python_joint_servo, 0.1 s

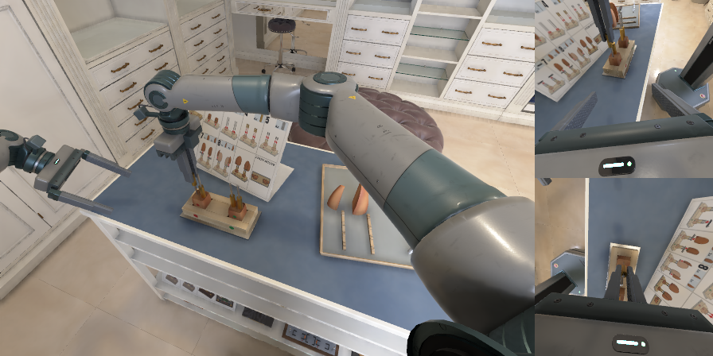R joints 85 9 -90 71 -94 87 12, 688 14 157, 0 0 -100, 77 -64 0, 13. L joints 76 29 -90 36 139 -90 73, 721 221 134, -24 -75 -62, -95 30 0, 128. Torso joints 814. Base. Head -19 46. Camera 134 -25 680, 65 -23 -72, -33 -95 0
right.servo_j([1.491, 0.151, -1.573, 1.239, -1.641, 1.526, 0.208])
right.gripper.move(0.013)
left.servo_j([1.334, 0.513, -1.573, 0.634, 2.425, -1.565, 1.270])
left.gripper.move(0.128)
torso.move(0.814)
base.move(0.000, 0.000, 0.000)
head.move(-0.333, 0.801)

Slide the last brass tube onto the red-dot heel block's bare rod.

right.servo_j([1.453, 0.150, -1.592, 1.229, -1.670, 1.488, 0.204])
right.gripper.move(0.007)
left.servo_j([1.334, 0.514, -1.572, 0.635, 2.425, -1.565, 1.270])
